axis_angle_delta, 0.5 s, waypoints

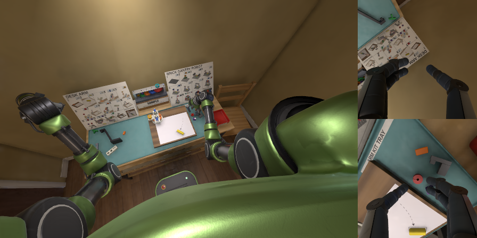R 570 -310 60, 0 0 -100, -71 -70 0, 37, tips 0 -27 146, 12 26 147, -12 26 147. L 634 445 422, 63 21 -75, 40 74 54, 36, tips 0 27 145, 12 -26 146, -12 -26 146. Base. Camera 97 -22 891, 47 -16 -87, -33 -94 0

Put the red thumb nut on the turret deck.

right position: 0.1 0.0 -1.1; rotation: 0.43 -0.12 0.89 1.1; gripper: 3.3; thumb: 0.0 0.2 0.0; index: 0.0 -0.2 0.0; middle: 0.0 -0.2 0.0
left position: 0.0 -0.1 0.0; rotation: 0.42 0.62 -0.66 0.1; gripper: 3.6; thumb: 0.0 -0.1 0.0; index: 0.0 0.0 0.0; middle: 0.0 0.0 0.0
base: 0.0 0.0 0.0
